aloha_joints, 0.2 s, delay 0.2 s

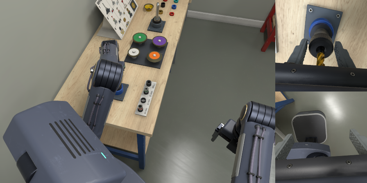R joints -6 9 16 85 -21 94 22, 401 -194 327, 0 0 -100, 0 -100 0, 110. L joints -18 38 -71 88 24 64 163, 435 449 123, 0 -1 -100, -56 83 0, 53. Torso joints 521. Base. Camera 15 -172 1030, 40 42 -81, 71 -71 -3
[-0.320, 0.665, -1.237, 1.534, 0.418, 1.118, 2.845, 0.48, -0.101, 0.150, 0.285, 1.485, -0.366, 1.645, 0.385, 1.00, 0.521, 0.000, 0.000, 0.000]

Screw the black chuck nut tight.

[-0.337, 0.699, -1.287, 1.532, 0.467, 1.134, 2.921, 0.32, -0.101, 0.150, 0.285, 1.485, -0.366, 1.645, 0.384, 1.00, 0.521, 0.000, 0.000, 0.000]
